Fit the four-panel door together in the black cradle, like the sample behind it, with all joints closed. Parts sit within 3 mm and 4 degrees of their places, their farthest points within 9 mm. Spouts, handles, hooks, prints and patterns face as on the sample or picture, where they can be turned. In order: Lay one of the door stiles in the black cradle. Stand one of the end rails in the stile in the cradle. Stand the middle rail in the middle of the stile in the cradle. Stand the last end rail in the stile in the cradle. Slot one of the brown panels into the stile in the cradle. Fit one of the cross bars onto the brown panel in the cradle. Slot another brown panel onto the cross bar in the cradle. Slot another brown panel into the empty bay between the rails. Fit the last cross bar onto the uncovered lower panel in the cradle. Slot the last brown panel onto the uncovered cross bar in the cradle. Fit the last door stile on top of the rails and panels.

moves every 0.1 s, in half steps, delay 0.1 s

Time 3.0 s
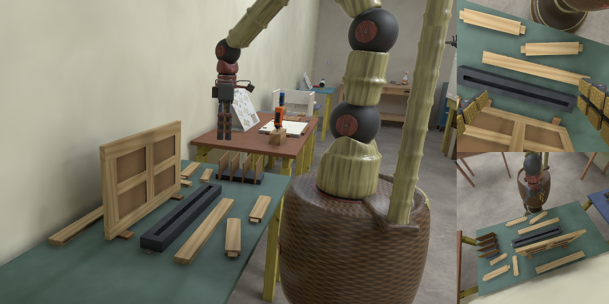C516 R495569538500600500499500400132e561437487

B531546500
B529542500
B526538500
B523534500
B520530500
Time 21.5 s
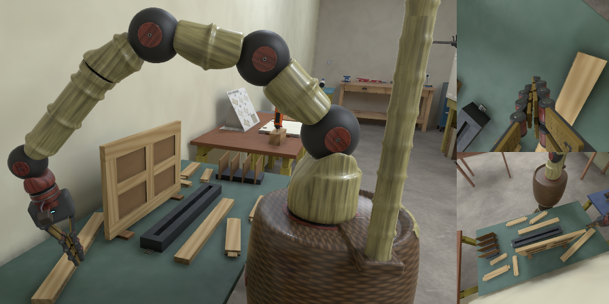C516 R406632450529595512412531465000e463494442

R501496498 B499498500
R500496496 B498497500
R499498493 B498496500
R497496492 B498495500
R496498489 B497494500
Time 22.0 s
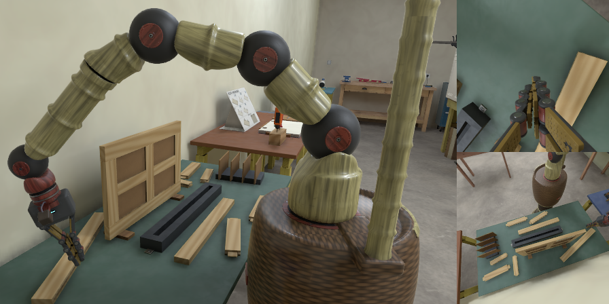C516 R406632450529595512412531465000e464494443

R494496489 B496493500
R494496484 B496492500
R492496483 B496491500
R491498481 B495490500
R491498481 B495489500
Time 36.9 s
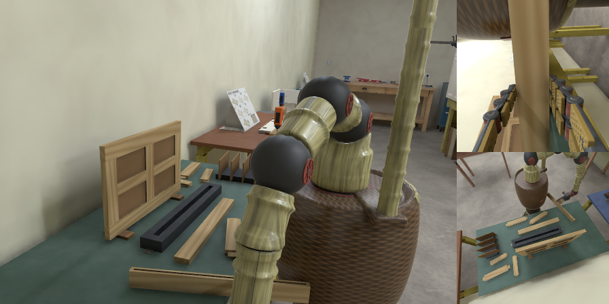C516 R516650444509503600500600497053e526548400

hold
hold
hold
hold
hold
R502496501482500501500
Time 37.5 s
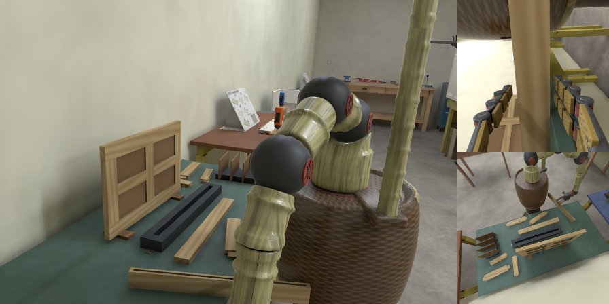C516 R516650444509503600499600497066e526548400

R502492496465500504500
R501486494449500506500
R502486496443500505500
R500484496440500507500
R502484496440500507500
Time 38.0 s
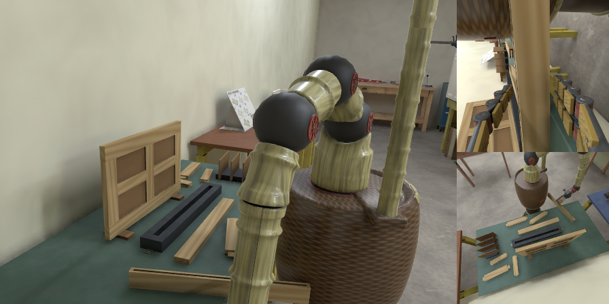C516 R516649443508539592496592461066e527518406

R501482498438500506500
R497480503439502504500
R486480507439502504500
R472480509440500507500
R457484514440500507500
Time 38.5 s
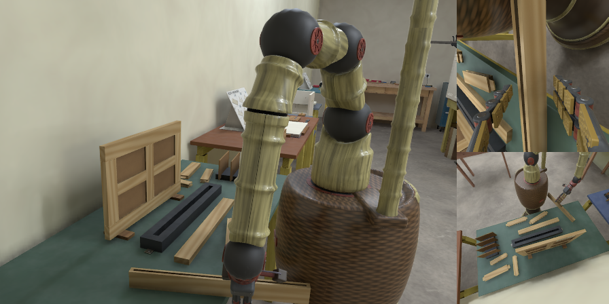C516 R513645443505581559493559419066e528486427

R448488519441500505476
R448492519441500505500
R455492517445500506500
R472492514461500505500
R485494509479500504500
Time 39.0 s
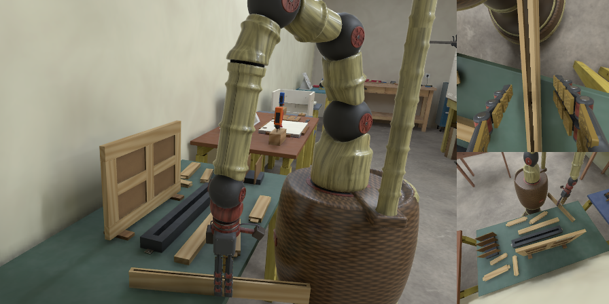C516 R501643448501599512492512401066e520472453

R494496499486500502500
R496496500486500502500
R499498508490500502500
R498500510
Re473500492
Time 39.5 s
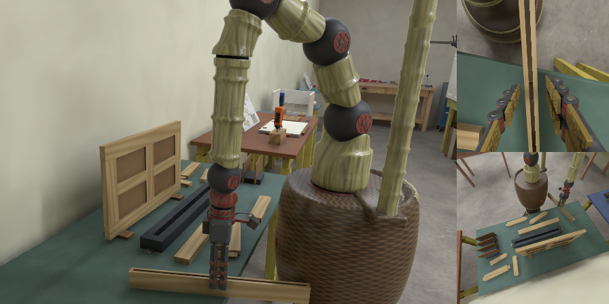C516 R499643449499600500492500400043e512470455

hold
hold
hold
hold
R502500501
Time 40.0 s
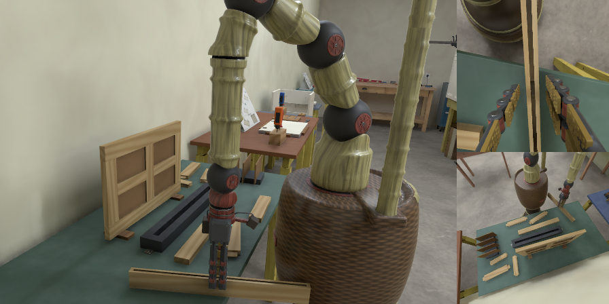C516 R499643449499600500492500400042e511470455

R502502501501500498460
R503502503501500498460
R501500503500500500460
hold
R504496502500500500463
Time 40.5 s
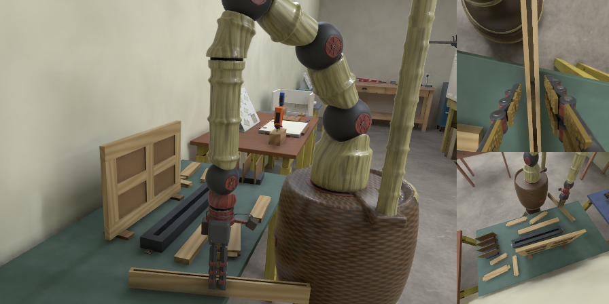C516 R499644449500600500492500400030e510471454

R504496502
hold
hold
hold
hold
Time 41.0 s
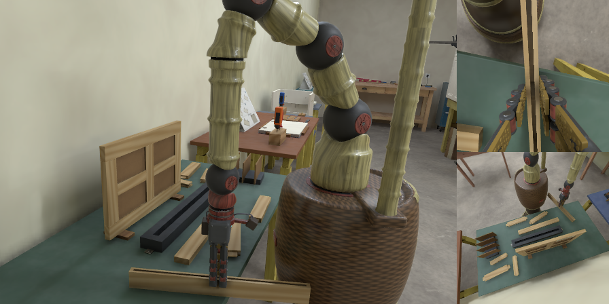C516 R499643449500600500492500400020e510471454

hold
hold
R501476507500502500500
R499456517500506500500
R490444543500518500500
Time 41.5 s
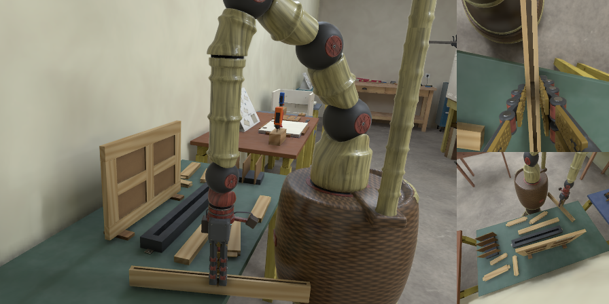C516 R498640450500600500490500401019e511467456

R484444572500530500500e510456566
R479446591502540501500
R478452600502544501500
R478462604503546499500
R477468606504550500500
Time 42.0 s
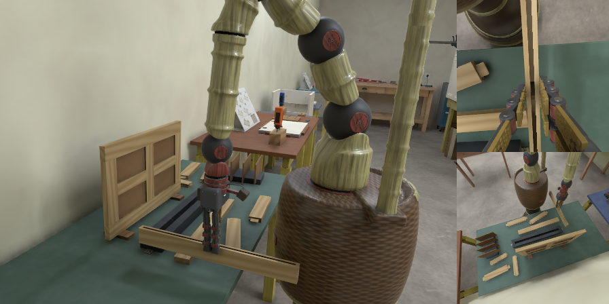C516 R493628472500600500457501410019e515457476

R477474608504552500500
R478478609504552500500
R474484609504552500500
R473490611505554498500
R473496611505554498500
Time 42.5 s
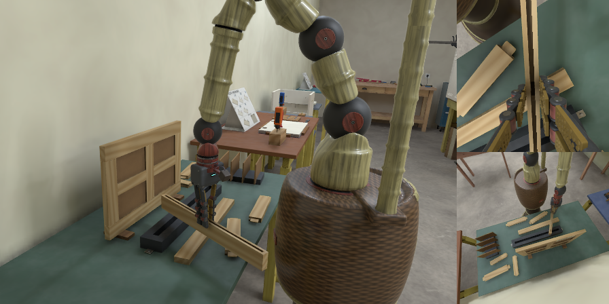C516 R487624500502600502421503439019e516455495

R471498610505554498500
R472500608503554497500
R470504607503554497500
R468506608503552499500
R468506608504550500500
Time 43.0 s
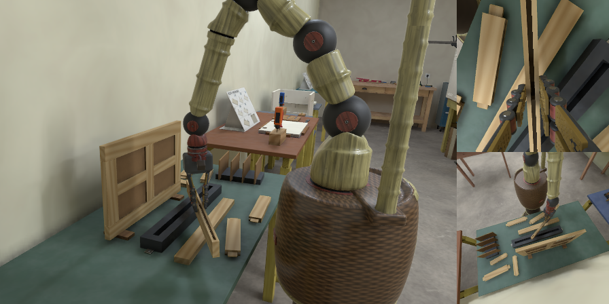C516 R479626527506600502402507483019e514461513

R468506606504550500500
R469508604503548497500
R468508602502544496500
R469506600503540499500
R476502584503532499500
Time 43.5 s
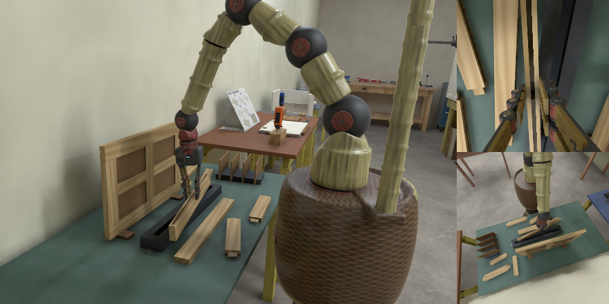C516 R470628554509600499403509524019e511469529

R485498563502522501500
R492494534
hold
R502494496503500499500
R502496496
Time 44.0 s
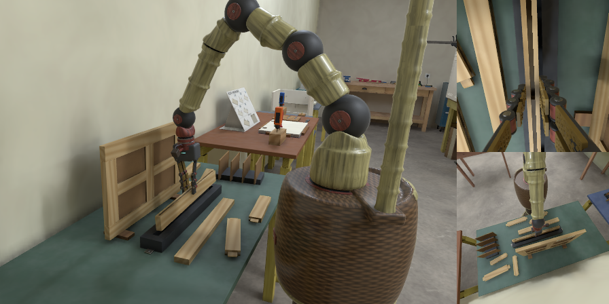C516 R468628563509600499406509534019e511472533

hold
hold
hold
R502494496
R501494494
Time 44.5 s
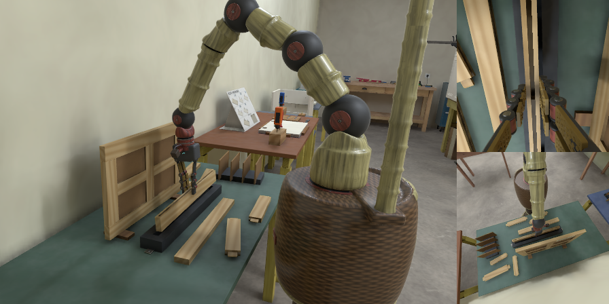C516 R468629563509600499406509534019e511472533

R500494496
hold
hold
hold
R498506499499500502500
R496516500
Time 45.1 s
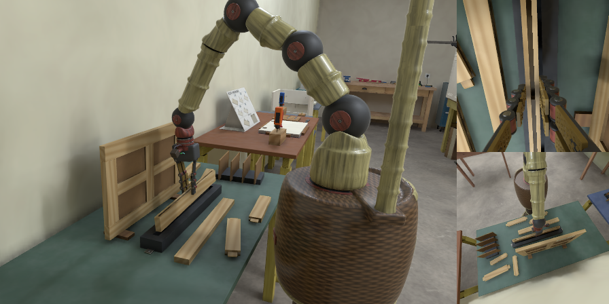C516 R467629562509600499406509534019e510472533

R496514500
hold
R501494498
hold
hold
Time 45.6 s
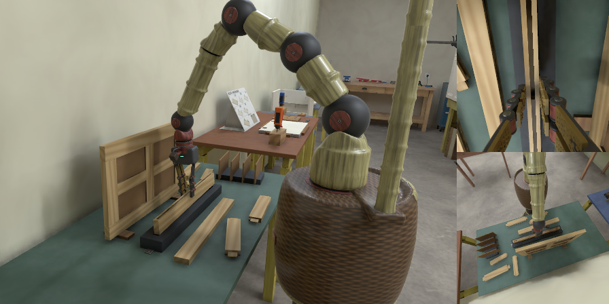C516 R466632563509600499406508534019e509474534

hold
R501498498
R501502498
R501504498
R498502499
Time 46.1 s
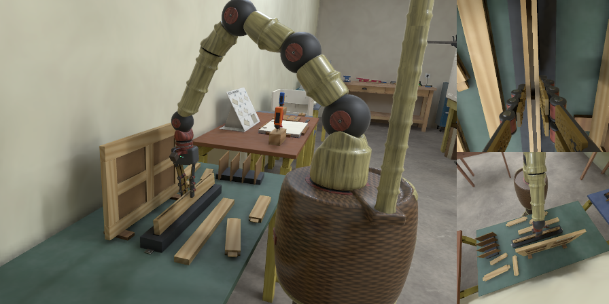C516 R466632563508600498406509533019e509475535

R496500498
R493500497
R494500493504500502500
R498502490505500504500
R502500490504500506500
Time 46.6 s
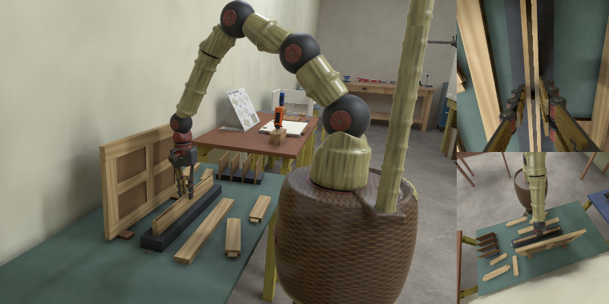C516 R465634562508600499406508533019e508476534

R503502493503500508500
R504506495501500507500
R504508495501500507500
R506508496502500505500
R505506498502500505500
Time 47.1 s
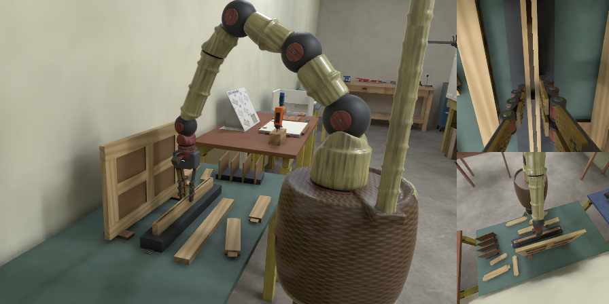C516 R466636562501600500406501533019e509476535

R505506498
R504506500
R504506500
R504506502499500502500
R502506501
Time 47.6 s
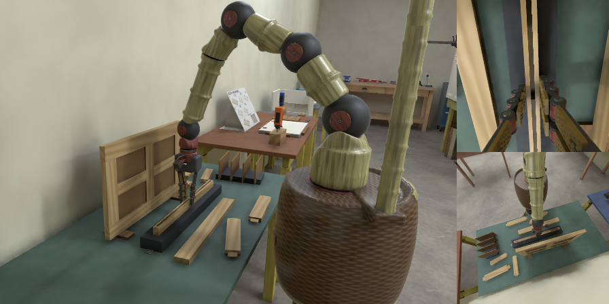C516 R466639562500600501406500533019e508477536

R503506499
R503508499
R503510499
hold
R503496499
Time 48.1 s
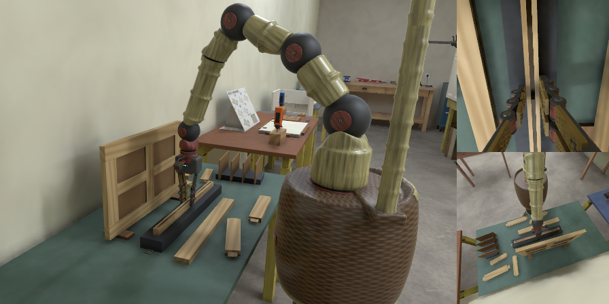C516 R466640562500600501406499533019e508479536

hold
hold
hold
hold
hold
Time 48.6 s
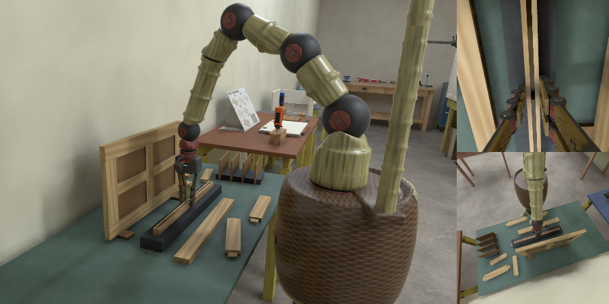C516 R466640562499600500406499533019e508478536

R501494498
hold
hold
hold
R503496499500500500517
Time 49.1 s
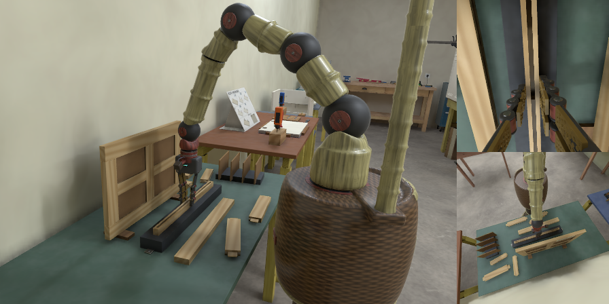C516 R466640562499600500406499533019e508478536

hold
hold
hold
hold
hold
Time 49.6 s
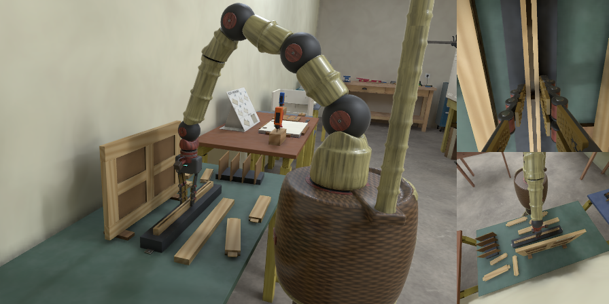C516 R466640562499600500406499533029e508478536

hold
hold
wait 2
R503476497
R506454501500496500500
R518446508502484501500
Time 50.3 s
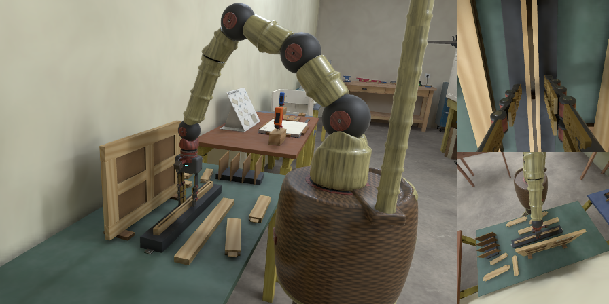C516 R466638562499600500406499533037e510475535

R534458517503470499538
R548474525504456500500
R556486531504444500500
R562494532507438499500
R559494530507438499500
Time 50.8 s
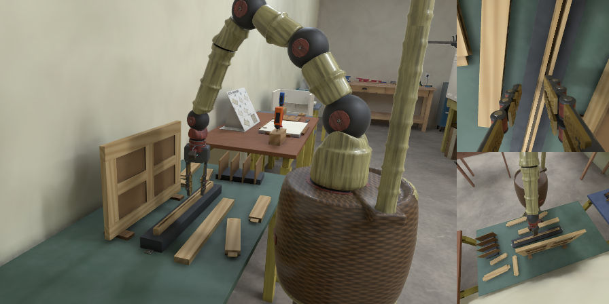C516 R477630568499600503400499498040e519468538

R559494526506438501500
R557494525505436502500
R554496526507436503500
R552498525507438503500
R551498523505440502500
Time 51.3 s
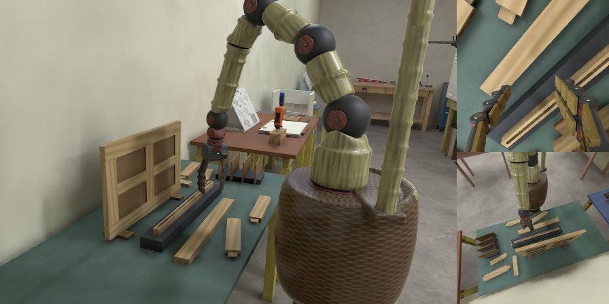C516 R491630576494600507417498445075e528465543

R550500520505440502500
R548498521505442504500
R548498521505442504500
R550498520505440504500
R551500518504438506500
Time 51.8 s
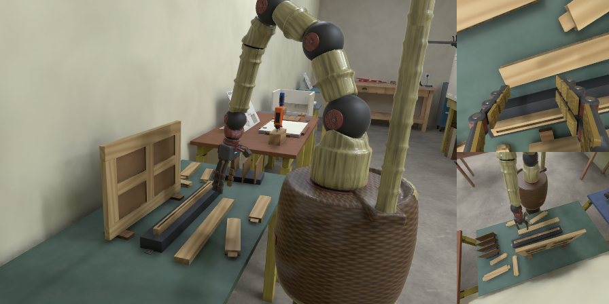C516 R503630582487599505455499410075e539466547

R550500520502436505500
R552500521502436505500
R551500523502436505500
R551500523499438506500
R551500523499438506500
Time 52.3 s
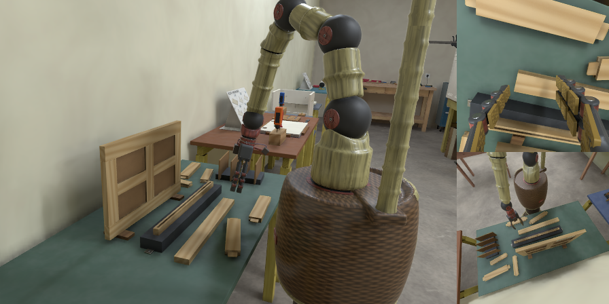C516 R516631588480598497510499401075e553470550

R554500522499436506500
R554500522499436506500
R555500524498438505500
R557500525498438504500
R559500526497438503500
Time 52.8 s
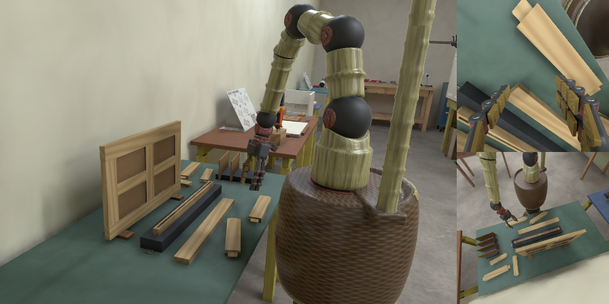C516 R529632595480597484562500422075e562475557

R560500528496438505500
R561500531496438505500
R556512527497444503500
R547528518497456501500
R529542504498472499500
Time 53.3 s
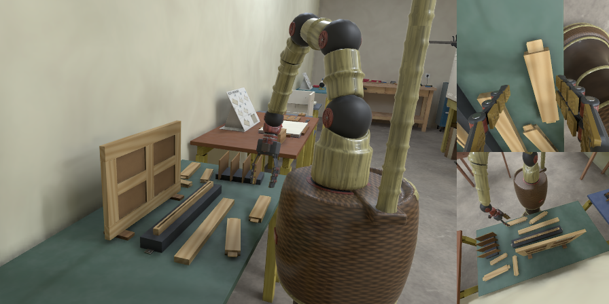C516 R544634602488595471593501464075e566483566

R510548493
R500538489
R499518493
hold
hold
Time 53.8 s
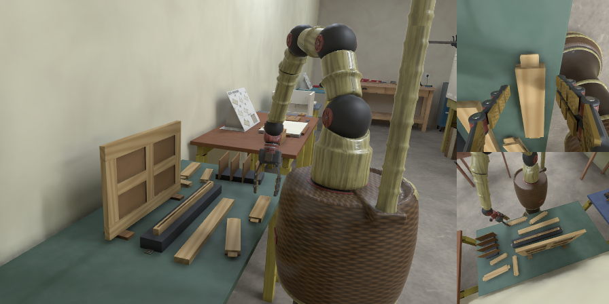C516 R546643602491595470596500472075e565488569

R501512503502498501500
R498526504
R498532499
R499526493
hold
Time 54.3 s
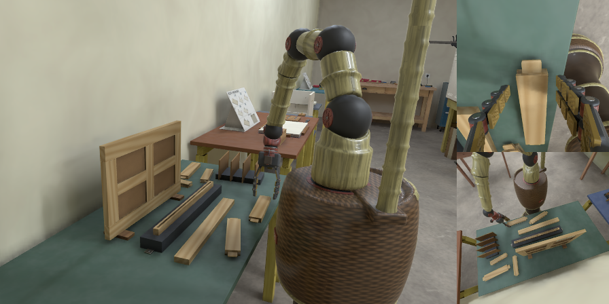C516 R546649603491595470596500473075e564493572

R502502496
Re502514481
R501498498503500499460
R501496498503500499460
R501496498500500500460
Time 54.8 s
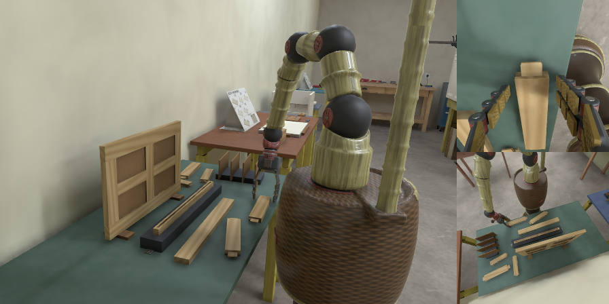C516 R545650602492595471596500473075e564494570

hold
hold
R503496497500500500460
R502496496500500500460
R502496496500500500460
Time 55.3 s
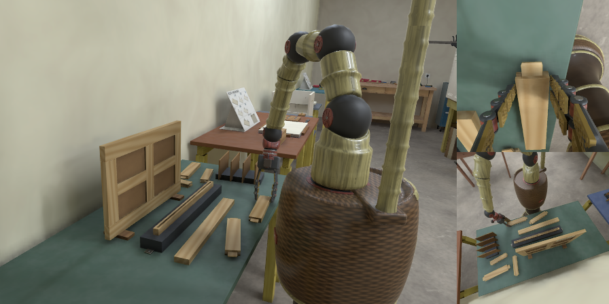C516 R546650602492595471596500473050e564494570

R501496498500500500490
R503496499500500500490
R503496499500500500490
hold
hold
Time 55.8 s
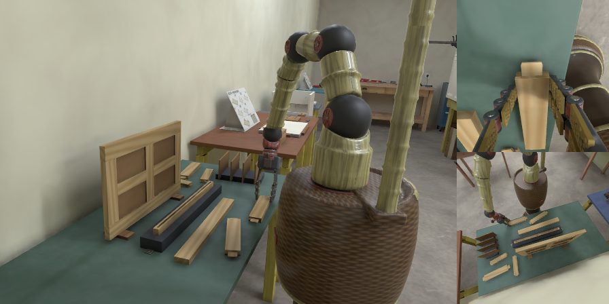C516 R546650602492595471596500473049e564494570

hold
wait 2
R498474499503498499500
R493448501507494499500
R479424504521480496500
R468414503533466495500
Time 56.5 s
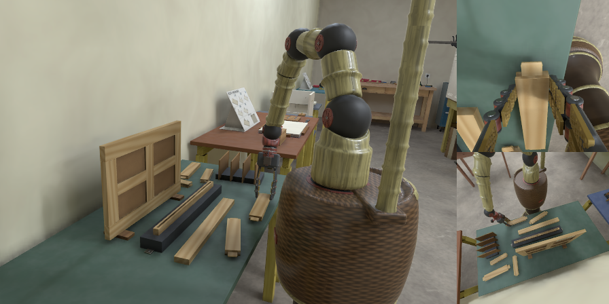C516 R545644603493597475597500476049e563486564

R457410507540460494500
R456412511541458496500
R458418512541456501500
R458422510543456506500
R457424509542456510500
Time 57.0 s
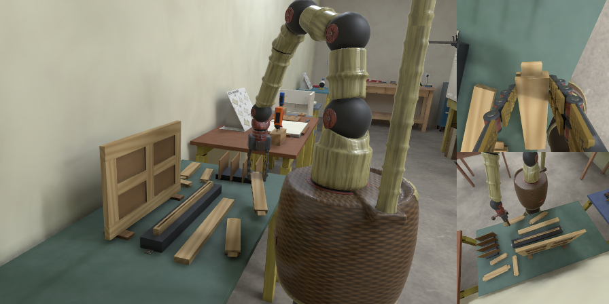C516 R533623605499599512599500513049e560466541

R457428507541458511500
R459434508536462513500e521474442
R464444506529468513500
R466448507528470515500
R459444508531464518500
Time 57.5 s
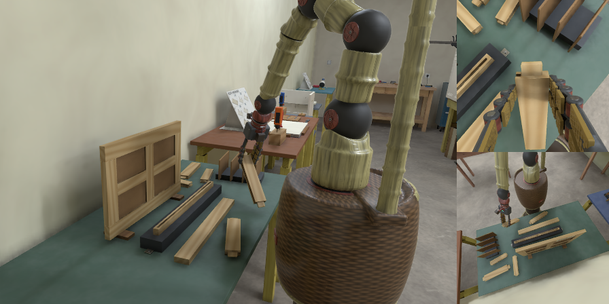C516 R523606607479589541589499546049e564457528

R449440506533458523500
R446432504534456528500
R443430501532456532500
R438430506530456535500
R432438510528456536500
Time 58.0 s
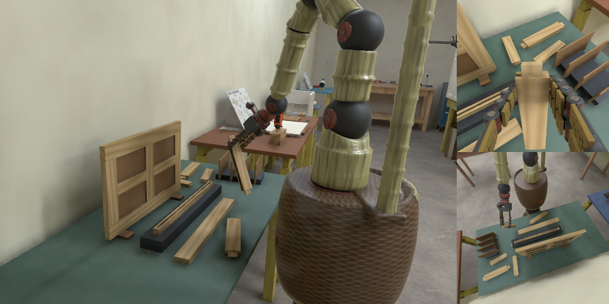C516 R509591609444565551566499575049e567454531

R425446511523456536500
R423460512521458537500
R435486509516464533500
R452508505513474525500
R476512500507486514500
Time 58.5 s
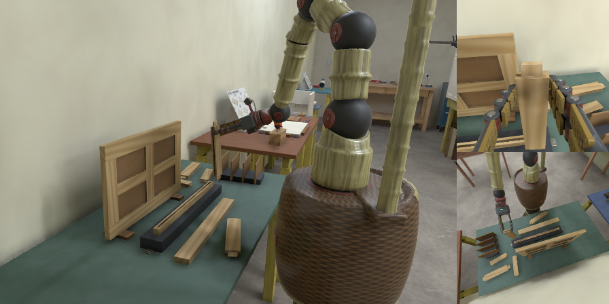C516 R491583612413535534536500593049e565466547

hold
hold
hold
hold
R502502501500502500500
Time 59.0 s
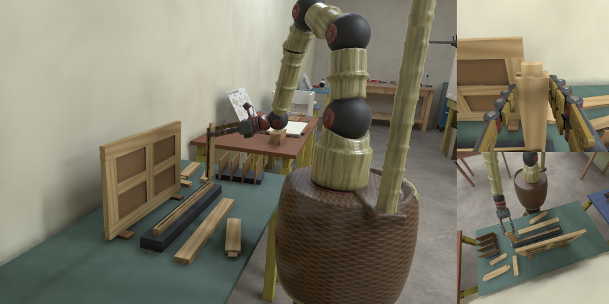C516 R489584612410531531533499595049e565468549

R503506497
R505508493502504501500
R504508495502502501500
R502506496
R503506499
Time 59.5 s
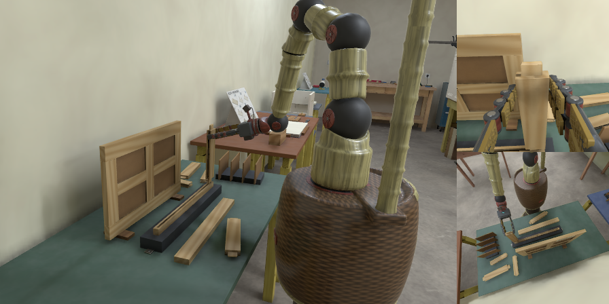C516 R489586612411530533534498594049e564470550

R503508497
R503510497
R502510496
R502510496
R501512498
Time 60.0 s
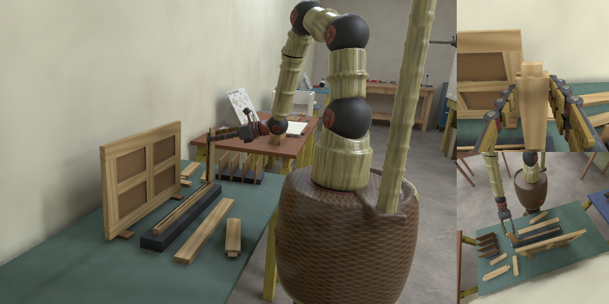C516 R489589612411530533534499594049e564472552

R501512498
R501512498
R502512496
R502512496
R502512496
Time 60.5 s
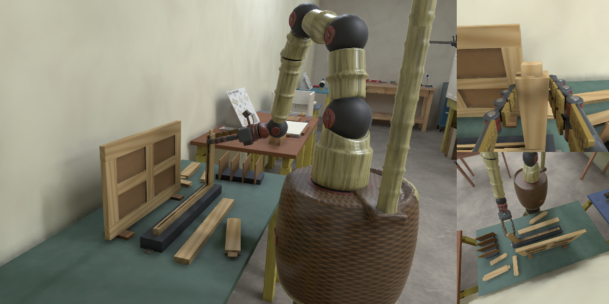C516 R489592612411530533534499594049e563474554

R503496497
hold
R501496498
hold
hold
